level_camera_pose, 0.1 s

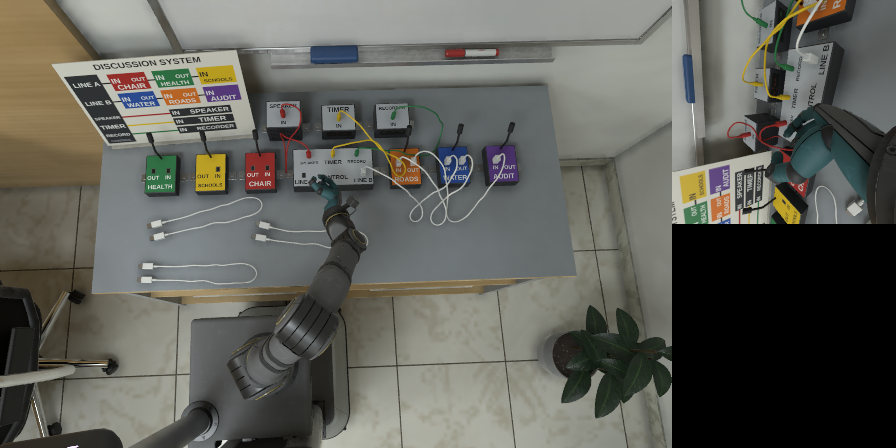R -35 1124 389, -68 -7 73, 37 83 43, 15, tips 14 20 90, 14 58 92, 5 37 63. Base. Camera 1280, 2 97 23, 100 -2 0
R491781347432493573537583543015t500500500i500500500m500500500 B500500500

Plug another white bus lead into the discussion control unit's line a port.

R494782343422504563547570554015m500500501
